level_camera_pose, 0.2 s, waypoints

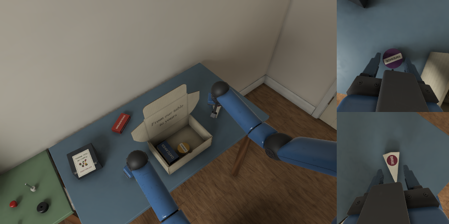R 175 942 753, 7 93 37, 98 0 -19, 58. L -228 966 432, -25 93 27, 73 0 68, 67. Base. Camera 1000, -6 79 61, 100 8 0
R544735438507593537598500481058 L443742358475593527573500568067 B500500500

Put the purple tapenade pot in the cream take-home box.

R544736438 L442744359475593527573500568067
